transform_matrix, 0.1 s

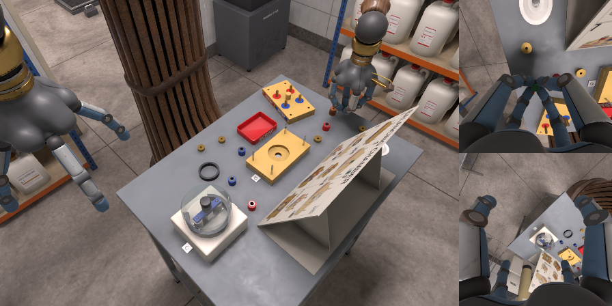R 412 -627 373, 0 0 -100, 10 99 0, 195, tips 0 -110 179, 109 0 179, 0 109 179, -109 0 179. L 633 144 76, 1 0 -100, 54 -84 1, 15, tips 0 18 178, 18 0 178, 0 -17 179, -17 0 178. Base. Camera 868 -687 816, -43 46 -78, 76 65 -5
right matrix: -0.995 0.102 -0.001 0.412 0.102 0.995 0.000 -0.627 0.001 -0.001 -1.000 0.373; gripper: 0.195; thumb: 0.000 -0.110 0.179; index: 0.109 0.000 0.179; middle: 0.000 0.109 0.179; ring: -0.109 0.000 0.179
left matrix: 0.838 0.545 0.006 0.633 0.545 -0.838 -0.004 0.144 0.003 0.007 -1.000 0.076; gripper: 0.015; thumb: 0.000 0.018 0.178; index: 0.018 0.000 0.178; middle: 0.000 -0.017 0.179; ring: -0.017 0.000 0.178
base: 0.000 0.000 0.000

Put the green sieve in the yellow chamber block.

right matrix: -0.995 0.102 -0.001 0.412 0.102 0.995 0.000 -0.627 0.001 0.000 -1.000 0.373
left matrix: 0.839 0.544 0.002 0.621 0.544 -0.839 -0.002 0.106 0.001 0.003 -1.000 0.114; gripper: 0.001; thumb: 0.000 0.012 0.175; index: 0.008 0.000 0.173; middle: 0.000 -0.008 0.174; ring: -0.008 0.000 0.173
